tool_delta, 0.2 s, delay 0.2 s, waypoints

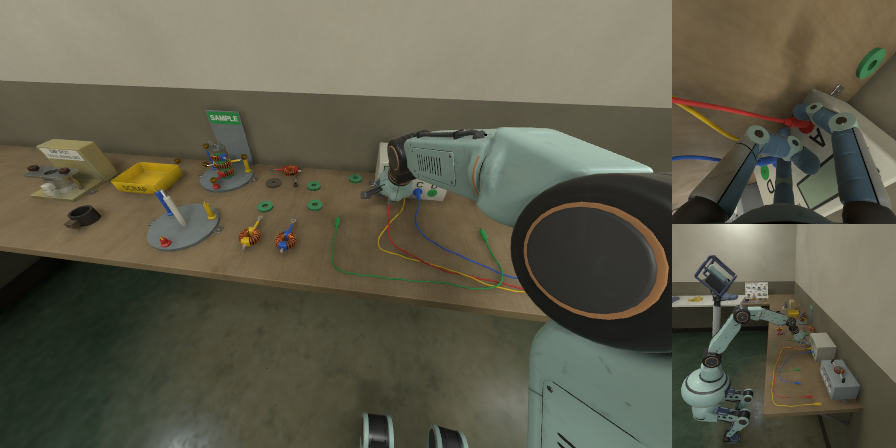R 164 427 548, 6 85 52, 11 -52 84, 30, tips 0 27 98, 18 10 147, -18 10 146. Base. Camera 1279, 0 70 71, 100 0 0

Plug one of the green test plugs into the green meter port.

R536496439500500500499t500501502i500500500m501500500 B500500500
